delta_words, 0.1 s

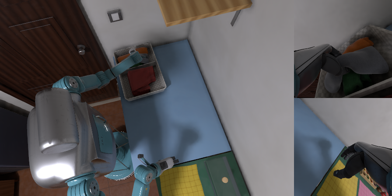R 36 1051 31, 10 99 4, 94 -11 32, 54, tips 15 12 125, 21 81 126, 4 81 125. L -185 1176 816, -5 99 11, 40 12 -91, 16, tips 14 -30 125, 21 -61 126, 4 -61 125. Base. Camera 2044, -7 93 37, 100 7 0

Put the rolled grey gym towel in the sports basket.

R right 0 open 1t500500500i500500500m500500500 L left 2 down 5 away 3 cw 1 close 15t502496499i500502499m500502499 B500500500
